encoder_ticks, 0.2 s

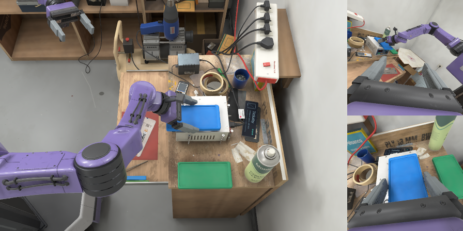R joints 107 49 43 96 21 76 93, 619 -408 182, 54 -54 -65, -70 -71 0, 94. L joints 107 35 43 85 55 -75 94, 522 40 318, -15 -99 -7, -94 12 32, 94. Torso joints 738. Camera 247 -689 1112, 31 32 -89, 70 -71 -1
3268,2609,2539,3145,2281,2917,3106,94,3262,2451,2542,3018,2670,1193,3114,94,738

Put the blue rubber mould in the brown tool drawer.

3263,2608,2539,3142,2279,2913,3111,94,3261,2451,2542,3018,2670,1193,3114,94,738
